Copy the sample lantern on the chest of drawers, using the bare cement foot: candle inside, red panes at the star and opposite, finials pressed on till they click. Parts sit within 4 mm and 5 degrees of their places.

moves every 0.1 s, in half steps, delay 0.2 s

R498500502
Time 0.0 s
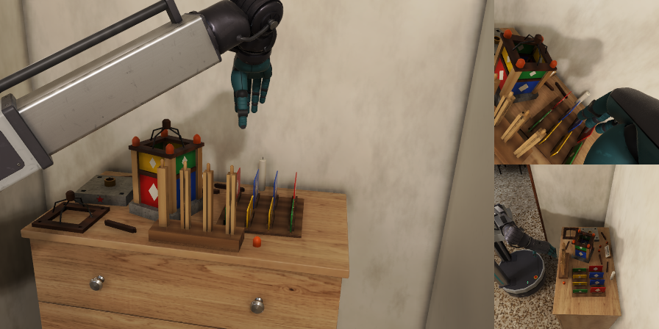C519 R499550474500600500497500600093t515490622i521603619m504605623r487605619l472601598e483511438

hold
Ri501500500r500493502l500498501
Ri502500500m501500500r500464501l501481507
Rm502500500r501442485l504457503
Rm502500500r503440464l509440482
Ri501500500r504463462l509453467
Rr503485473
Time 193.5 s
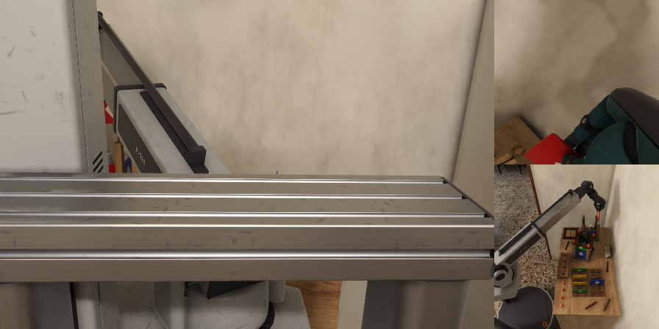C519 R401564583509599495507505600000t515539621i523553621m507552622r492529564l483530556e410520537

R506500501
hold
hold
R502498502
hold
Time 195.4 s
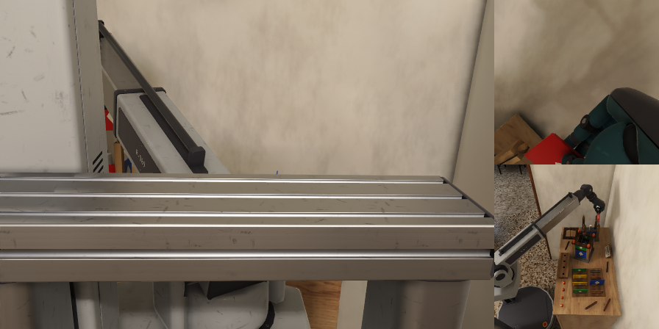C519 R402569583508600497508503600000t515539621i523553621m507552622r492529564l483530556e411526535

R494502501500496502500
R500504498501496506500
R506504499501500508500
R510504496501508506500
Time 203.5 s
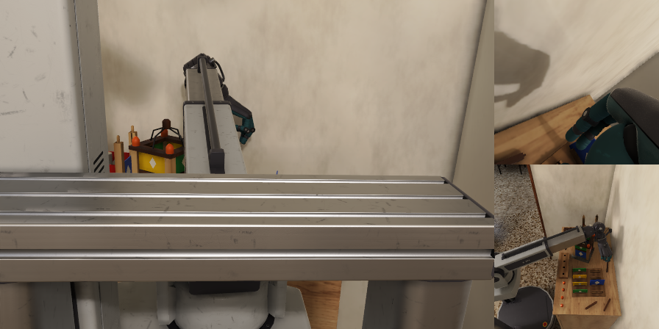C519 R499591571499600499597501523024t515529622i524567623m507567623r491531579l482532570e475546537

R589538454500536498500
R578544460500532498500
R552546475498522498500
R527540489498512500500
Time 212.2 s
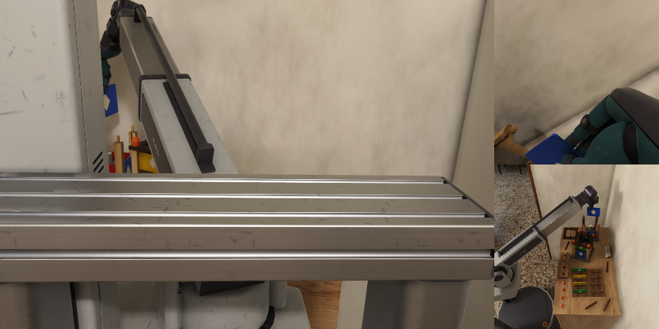C519 R400556566504599510405501531000t515539622i523553621m506553623r492529564l483531556e434515535

R468532493500476498500
R486538498500488500500
R498528500500496500500
hold
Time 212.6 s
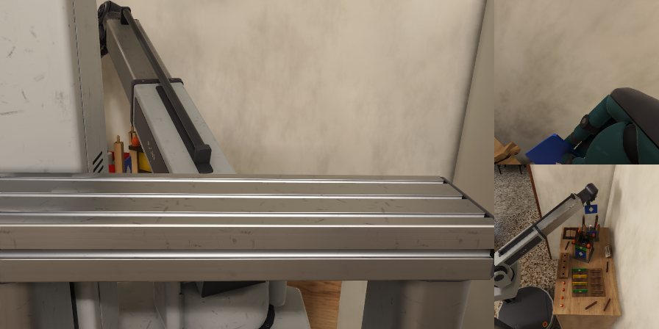C519 R390560564504599511400503508000t515539622i523553621m506553623r492529564l483531556e426518539

hold
hold
R502500502
R502504502
R502508500498502502500
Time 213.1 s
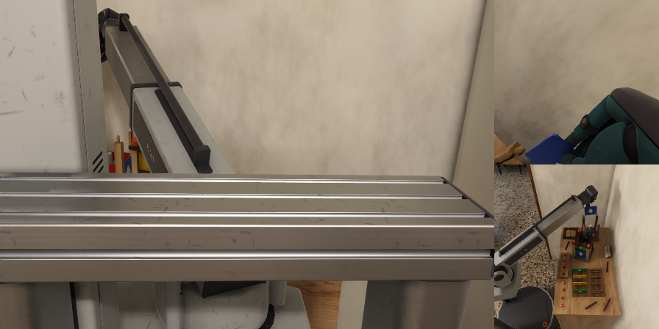C519 R390564564504599511400503506000t515539622i523553621m506553623r492529564l483531556e425521539

R504510499
R504508501
R502508502
R502508502
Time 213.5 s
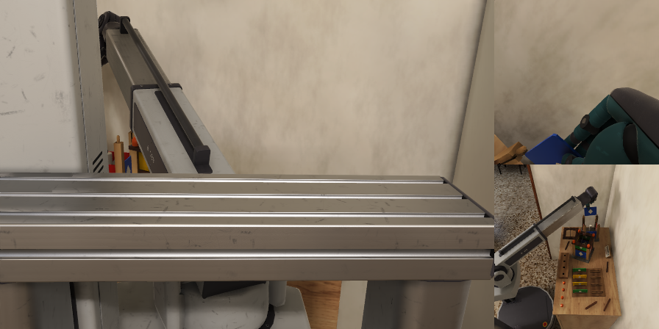C519 R390566564503599510400502507000t515539622i523553621m506553623r492529564l483531556e426523539

R502508502
R505508503
R502510502
R500510502
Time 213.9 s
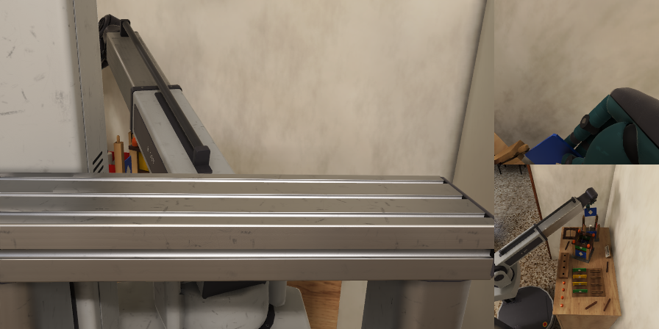C519 R390568564503599510400502507000t515539622i523553621m506553623r492529564l483531556e426525539

R496506501
R496502499
R497502494500498500500
R501502494498496500500
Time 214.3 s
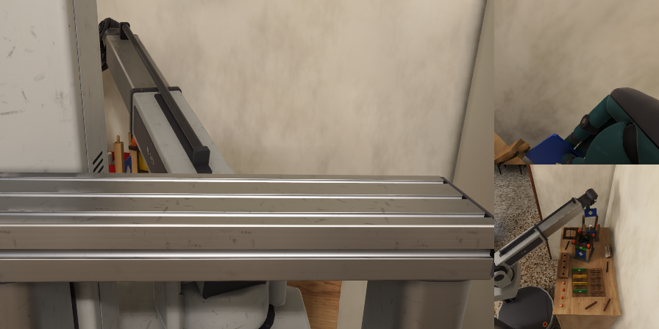C519 R389570564503599510400502507000t515539622i523553621m506553623r492529564l483531556e426526539

R504504499496496501500
R507504505494498501500
R507504507492506501500
R505502507494512501500
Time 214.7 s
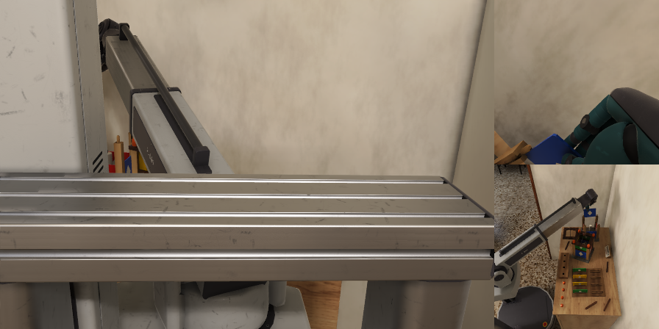C519 R389570563503600508400502504000t515539622i523553621m506553623r492529564l483531556e425527539

R504502510494504501500
R504502510494496501500
R503502508
hold
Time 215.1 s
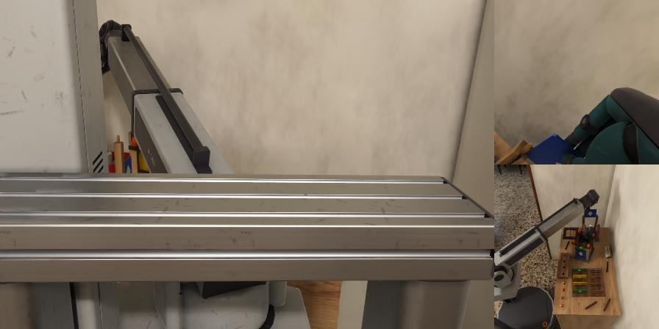C519 R390571565502600504400502508000t515539622i523553621m506553623r492529564l483531556e426528542

hold
R500514500
R500530502
R502544502
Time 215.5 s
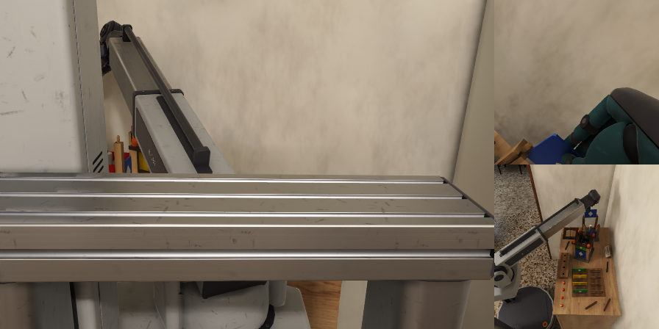C519 R390572565502600502400502507000t515539622i523553621m506553623r492529564l483531556e426528544

R504552501
R502560502498500500500
R502560502
R502564502
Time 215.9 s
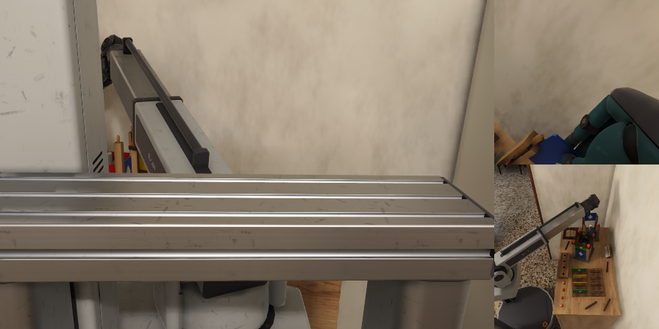C519 R390582565502600502400502507000t515539622i523553621m506553623r492529564l483531556e426536544

R502564500
R502564500
R502560502
R502552502
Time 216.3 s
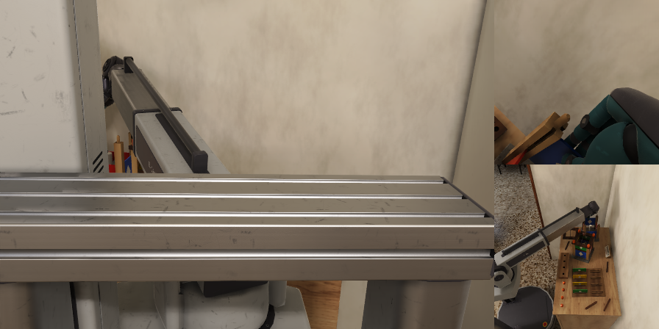C519 R389596565502600501400502507000t515539622i523553621m506553623r492529564l483531556e426548544

R502542500
R502524500
hold
hold
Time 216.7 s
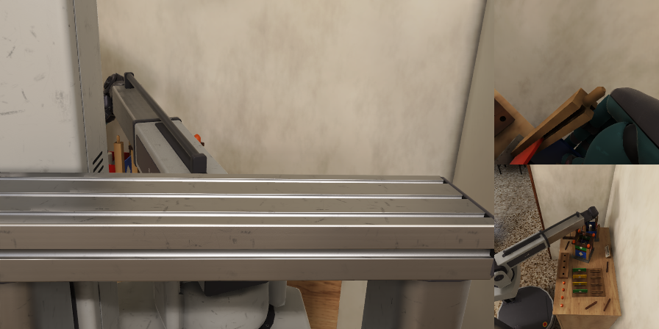C519 R389606566502600501400502507000t515539622i523553621m506553623r492529564l483531556e426558544

R502502502t500508496i500498499m500495497
Rt500503499i500499500m500498499r500500499
R502502502t500499500i500501500m500501500r500500501
Rr499500500
Rt500499500i500501500m500501500r500500499
Ri500501500m500501500r500500499
Rt500497500i500503501m500503500
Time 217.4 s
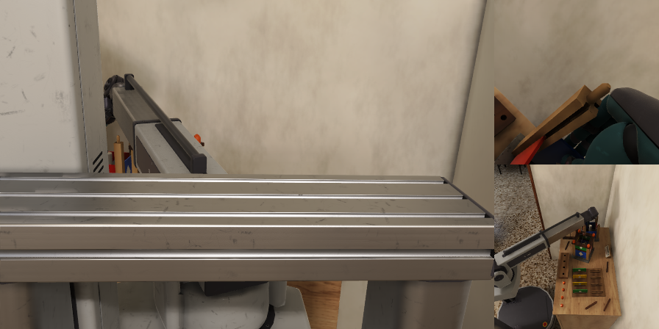C519 R390607566502600502400502507001t515538622i524554621m506554623r492529565l483531557e426559544

Rt500494500i500507502m500508500r500500503l500499504
Ri500507501m500508500r499501507l499500505
Rt500497500r499501505l499500506
R502496500r500500503l500500506
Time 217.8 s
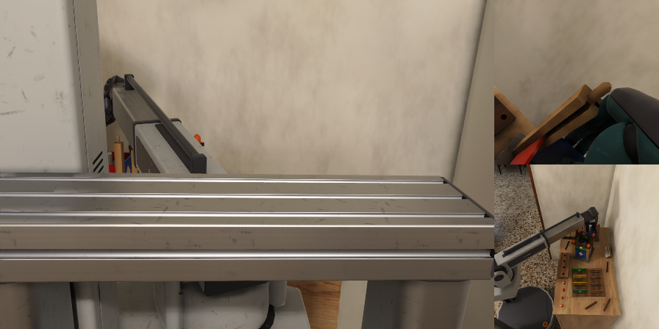C519 R390607566502600502400502507011t515533622i524560622m506559623r492529567l483531558e426559544

R502482500r500502507l500501509
R502466502
R502454502
R502448502l500501502
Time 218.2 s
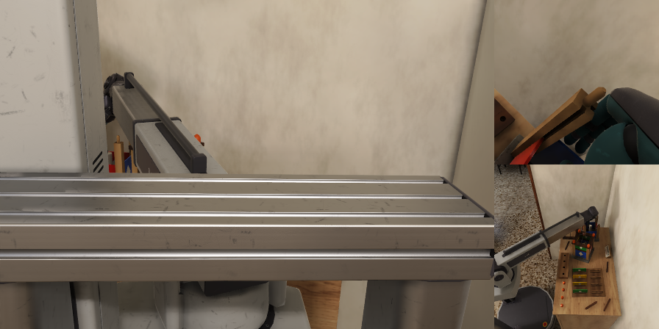C519 R389604565502600502400502507016t515532622i524563623m506563623r492530575l482531567e426558543

R502446500
R502444500
R502444500
R502446502
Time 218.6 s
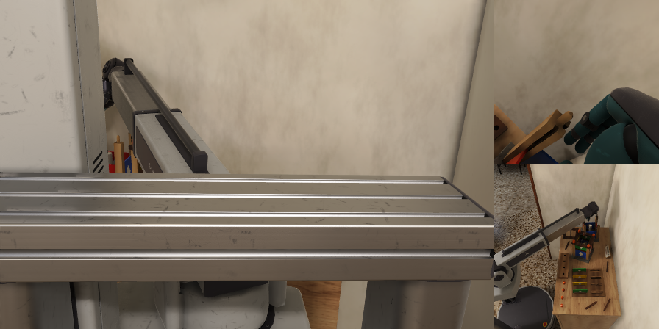C519 R390595566502600502400502507016t515532622i524563623m506563623r492531578l482532570e426549544

R502448502
R504446501
R520444501500506500500
R541446501500512500500
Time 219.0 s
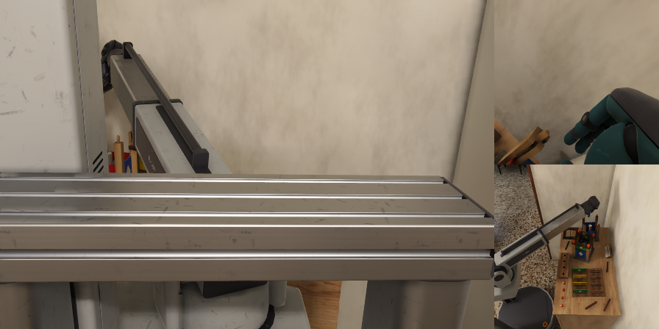C519 R390582565502600502400502507016t515532622i524563623m506563623r492531578l482532570e426539544

R571460502500522500500
R596476502500532500500
R608490502500536502500
R608498502500536500500
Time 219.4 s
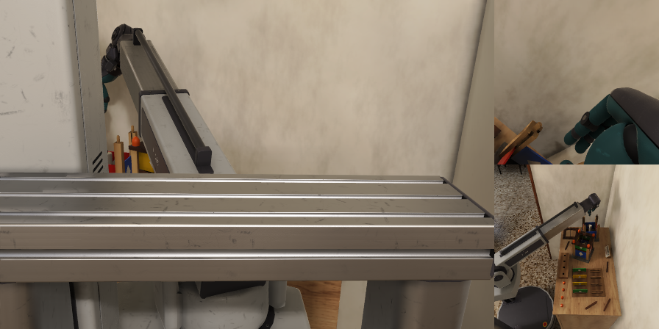C519 R400573566502600502402502519016t515532622i524563623m506563623r492531578l482532570e433530541

R604502500500536500500
R598502501500534500500
R577502501500526500500
R553500501500516498500
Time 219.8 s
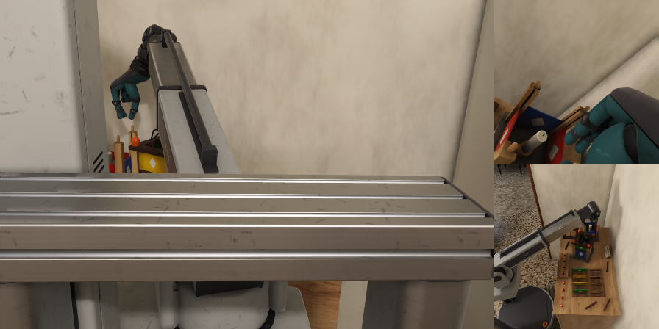C519 R422572565502600501410501544016t515532622i524563623m506563623r492531578l482532570e452529534

R527500501500508498500
hold
R502500502
hold
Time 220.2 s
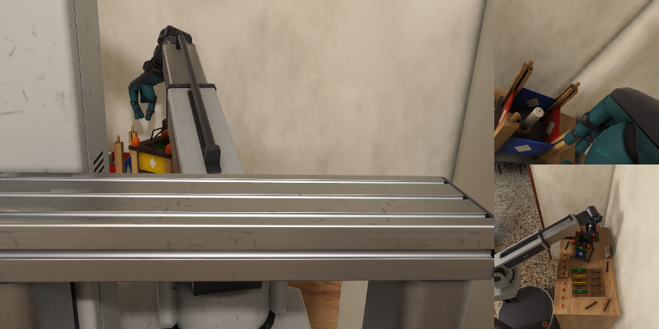C519 R432572565502600501415501553016t515532622i524563623m506563623r492531578l482532570e461530530

Ri500501500
Rt500496501i500507501m500503500r500500501
Rt500484503i500520501m500513502r499504515l500501505
Rt500471502i499531498m499523503r496522535l497509522
Rt500469500i498531496m498533501r495554541l491539534
Rt500474497i498521495m498525499r495568524l492560524
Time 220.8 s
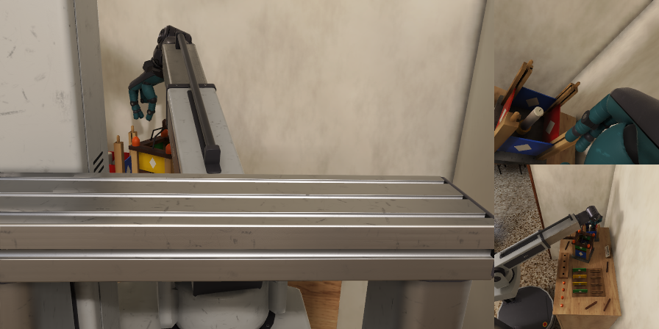C519 R432572566502600501415502553028t515526623i524571624m506567624r492532582l482532571e461530530

Rt500484497m499518497r498546507l494554507
Rr501524497l497529496
Rr502508498l499511495
R504498501t500502500i500498500m500500499r501502499l499500500
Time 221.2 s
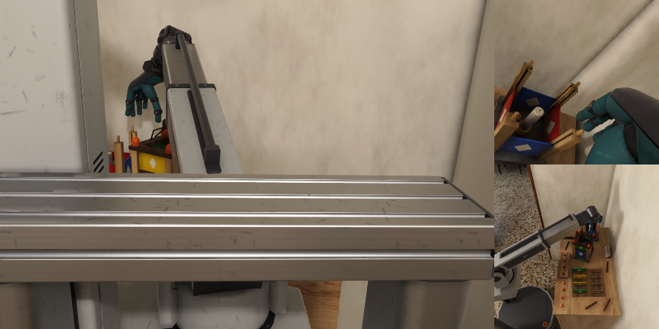C519 R432572566502600501415502553090t515495623i522601620m504599625r486591622l474579606e461530530

R516490501500506500500t500506500i500495502m500495500r500495499l499495502
R533482500500512500500t500509500i500492502m500492500r500492500l500496502
R561488500500520502500t500510500i500492502m500490500r500490500l500496502
R587504501500528502500t500511500i500493502m500490500r500490500l500496502
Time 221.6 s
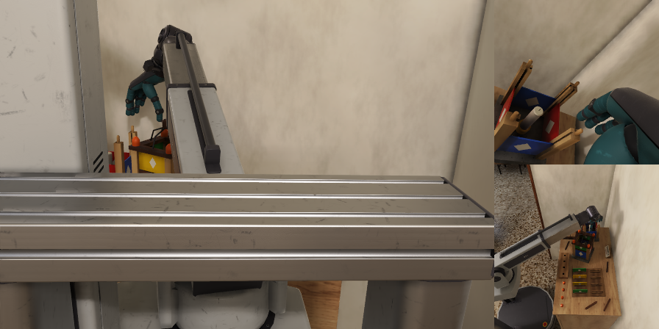C519 R433572566503600501416502555093t515493622i521601620m504603623r487602620l472595602e462529530

R602518501500534500500t500511500i500493502m500489500r500489500l500494502
R604526502500534500500t500510500i500492501m500489500r500489500l500493502
R604532502500534500500t500508500i500490501m500489500r500489500l501492502
R602534501500536500500t500507500i500489500m500489500r500490500
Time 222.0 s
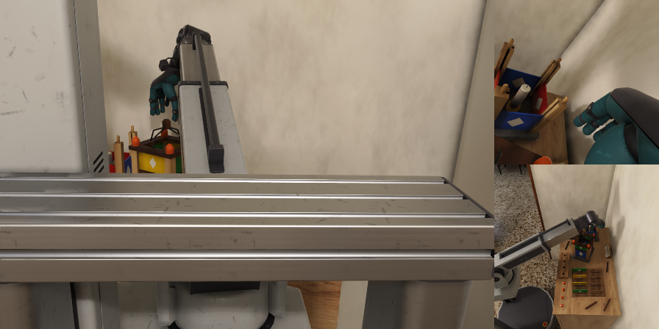C519 R449572565502600501428501570070t515506622i521591622m504590623r487589620l472589604e473530525

R602534501500536500500t500505500i500489500m500495500r500495500l500495501
R602534501502534500500t500505500i500491500m500495500r500495500l500494501
R602536503502534498500t500506500i500497500m500496500l500494501
R602538501500534498500t500497500i500498500m500499500
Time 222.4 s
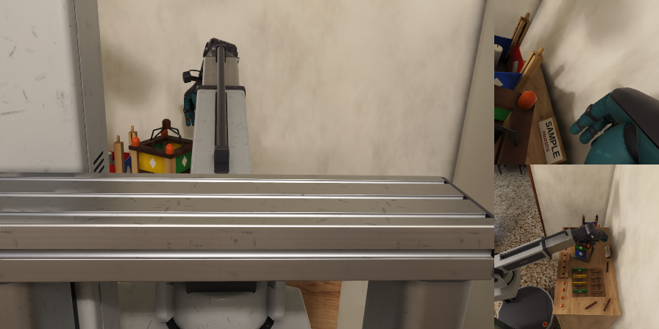C519 R470579565501600500449500586047t515515622i521578623m504577623r487577620l473581606e488536520

R602536501500534500500t500502499i500496499m500497499
R602536501500534500500t500499500i500499500m500499500
R600536501500534498500t500503500
R600536503500536498500t500501500
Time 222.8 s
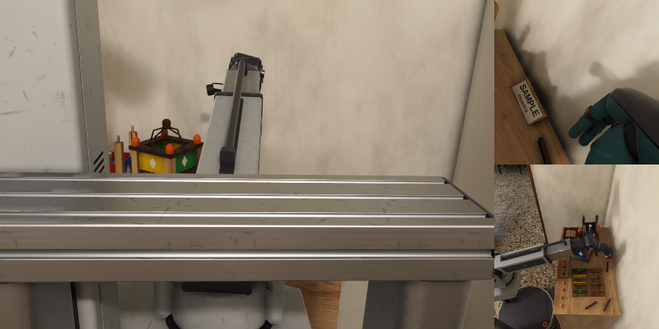C519 R492586566501600500472500596041t515517622i521573623m504574623r487574620l472575607e501543516

R600536503500536498500t500506499i499497500m500498500
R602538503500534500500t500502500i499500500m499500500
R602536501500534500500t500502500i500501500
R600538501500534498500m500501500
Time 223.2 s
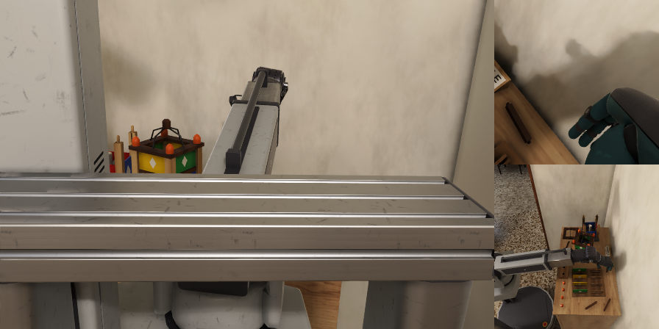C519 R513594566501600500497500600037t515520622i521572623m504573623r487574620l472575607e513549514

R598540503500534498500
R598544501500534498500
R596548502500534498500
R590556503500532498500
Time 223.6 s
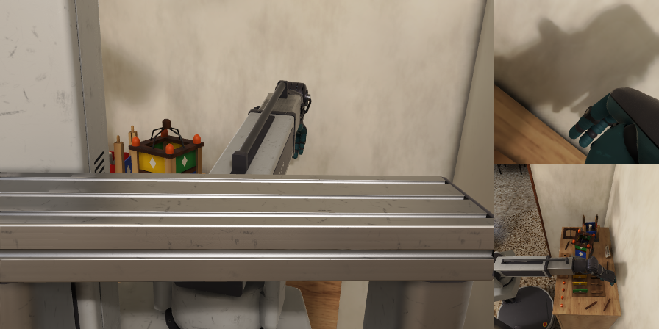C519 R534602566500600500522500598036t515522622i521573623m504573623r487574620l472575607e525556514

R578564503500526498500
R561570502500520498500
R535562502500512498500
R515548504500506500500
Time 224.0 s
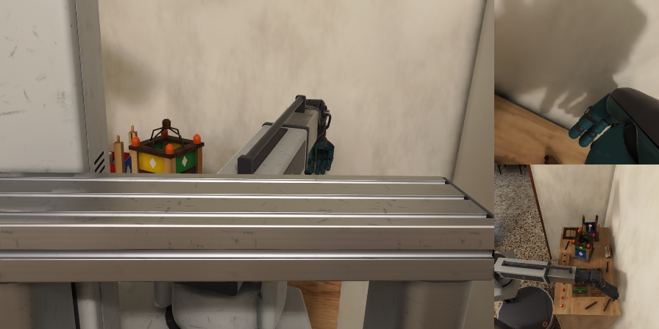C519 R553614566500600499543501590036t515522622i521573623m504573623r487574620l472575607e535565516

R504526501
hold
R498502500500500498500
hold
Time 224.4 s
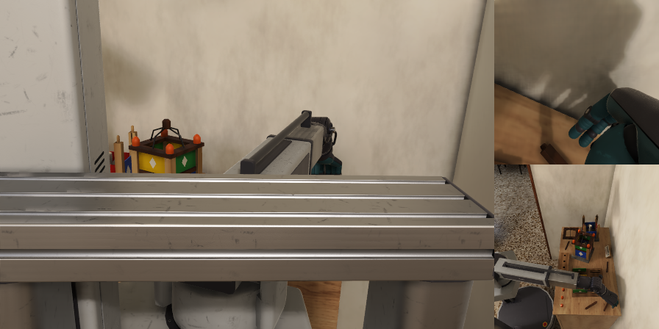C519 R558624566500600499548501587036t515522622i521573623m504573623r487574620l472575607e538574517

R500500502
R500502502t500501500i500497500m500498500r500497500l500494501
R500514502t500504500i500494500m500495500r500494500l500491501
R500526500i500494500m500495500r500494500l500493500
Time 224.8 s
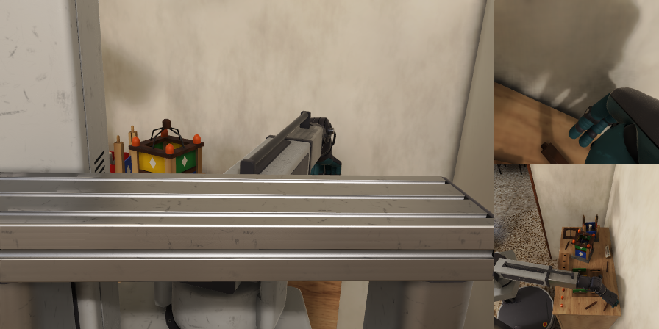C519 R558624566501600499549500587036t515522622i521573623m504573623r487574620l472575607e538574517

R500530500t500504500i500494500m500495500r500494500l500499500
R500526502t500503500i500494499m500495500r500494500l500501500
R500518502t500503500i500494499m500495500r500494500l500498500
Rt499504500i500495499m500495500r500494500l500499500
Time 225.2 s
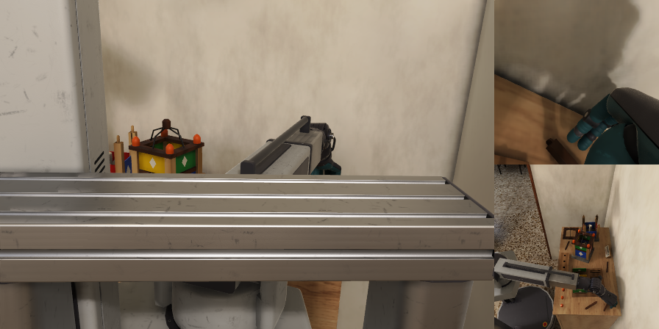C519 R558628566501600499549500587026t515526622i521567623m504568623r487567620l472567608e538578517

Rt499504500i500498500m500495500r500494500
Rt500504500m500495500r500494500l500498500
Rt500504500i500499500m500495500r500494500l500494500
Rt500505500i500497499m500495500r500494499l500491500
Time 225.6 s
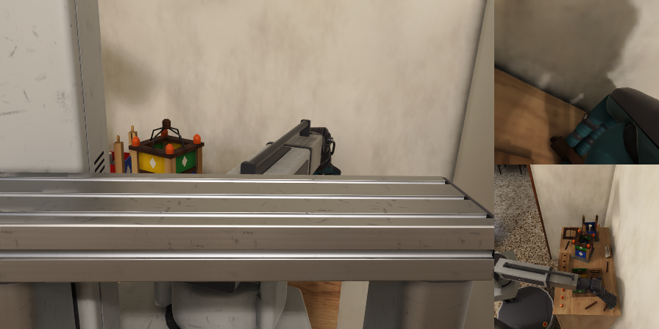C519 R558630566501600499549500587016t515530622i521560622m504561623r487559620l472567608e538579517

Rt500505500i500496499m500495500l500492499
Rt500501500i500501500m500495500l500493499
Rt500506498m500499499r500502500l501498500
Rt501513495i500498500m500498498
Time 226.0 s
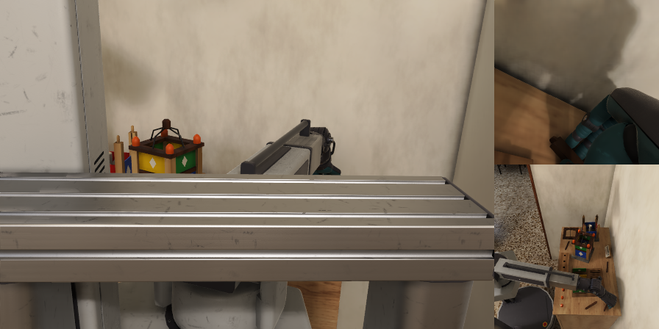C519 R558630566501600499548500587010t515533622i521559622m504556623r487552619l472558608e538579517

Rt502518493i499494499m500496497
Rt501515494i499493498
Rt501514495i499491498m501492497r500498500l500498500
Ri500491498
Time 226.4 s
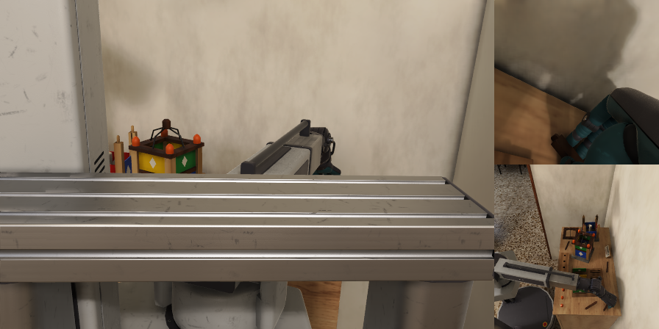C519 R558630566501600499548500587008t516536621i521561622m504556623r487554619l473556607e538579517

hold
R498502502
hold
hold
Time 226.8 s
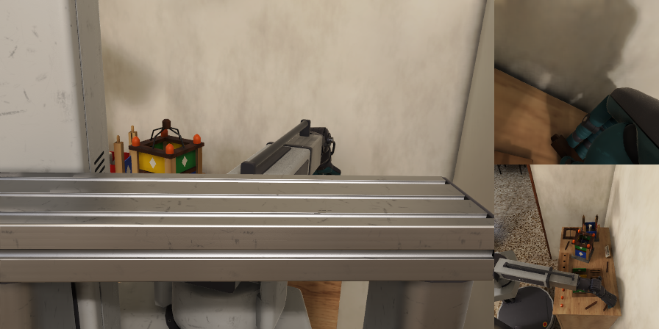C519 R558630566501600499549500587007t516535621i521559622m504556623r487553619l473554607e538579517

hold
R496482501
R486462502500498500500
R456450506500494500500t500516494i500493498
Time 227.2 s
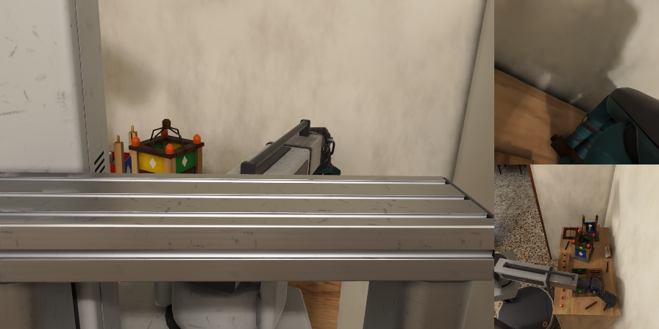C519 R558630566501600499549500587007t516535622i521559622m504555623r487553619l473554607e538579517

R427448511500490500500
R407450512500490498500
R401454513500490498500r501497499
R399456513500488500500
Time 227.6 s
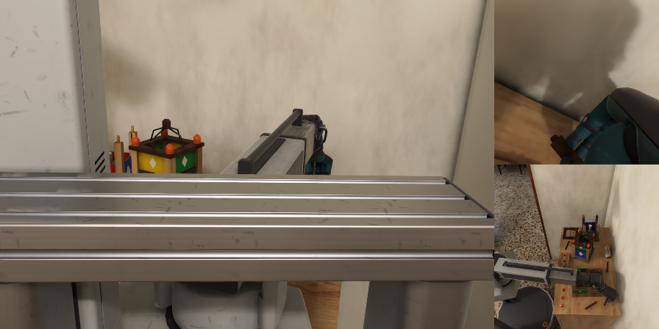C519 R552622567501600500546500589007t516535622i521559622m504556623r487553620l473554607e531572517

R399456513500486500500
R401456513498488500500
R399454513498488500500
R399456513500488500500
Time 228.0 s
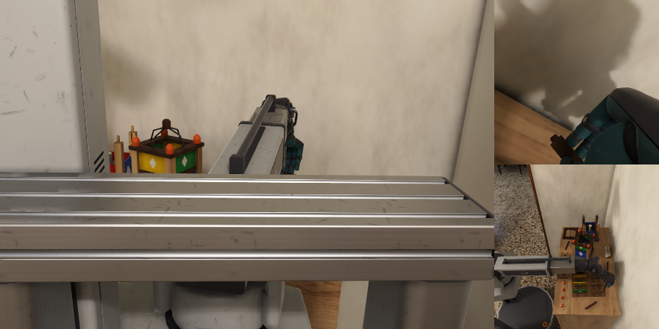C519 R530612569502600500538499592007t515535622i521559622m504555623r488552619l473554607e514564518

R401456513500488500500
R399456513500488500500
R397456514498488500500
R399458513498488500500
